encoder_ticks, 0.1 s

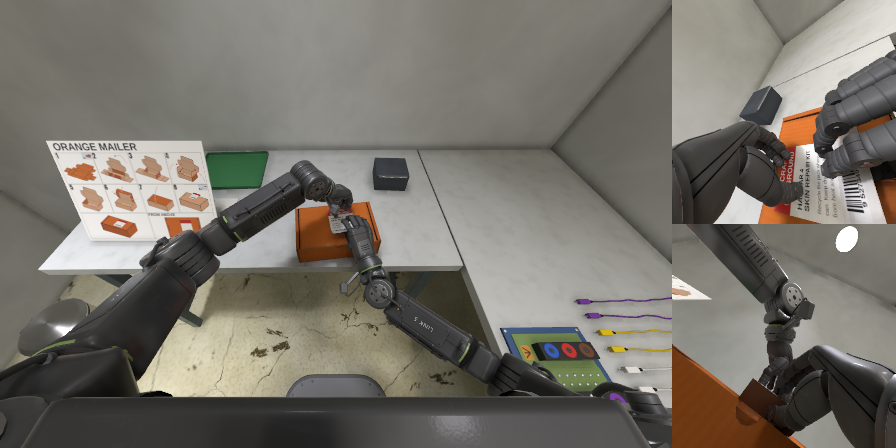R joints 10 26 -52 103 -95 -36 116, 511 -27 954, 87 32 -38, 37 11 92, 23, tips 13 19 105, 17 54 106, 3 54 105, -10 55 102, -23 57 92. L joints 56 18 -62 81 50 -61 9, 582 -16 938, 1 -1 -100, -71 71 -1, 29, tips 13 -18 105, 18 -61 106, 4 -59 105, -10 -60 102, -24 -61 92. Torso joints 786. Base. Head 0 52. Camera 126 0 1450, 62 0 -78, 0 -100 0
2162,2347,1461,3216,972,1640,3371,23,13,19,105,17,54,106,3,54,105,-10,55,102,-23,57,92,2680,2249,1341,2969,2614,1354,2145,29,13,-18,105,18,-61,106,4,-59,105,-10,-60,102,-24,-61,92,786,0,0,2048,2047,2635

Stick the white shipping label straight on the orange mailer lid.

2162,2347,1462,3217,973,1641,3370,22,13,20,105,17,54,106,3,55,105,-10,55,102,-23,56,92,2679,2245,1339,2958,2616,1355,2141,34,12,-18,105,18,-64,106,3,-63,107,-10,-60,102,-23,-62,92,786,0,0,2048,2048,2634
